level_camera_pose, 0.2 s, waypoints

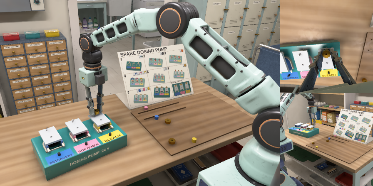R -169 512 824, 0 100 -1, 70 1 71, 27. Base. Camera 635, 1 46 89, 100 -3 0
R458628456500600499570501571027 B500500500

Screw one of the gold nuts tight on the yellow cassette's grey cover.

R458628457500600499596500528017
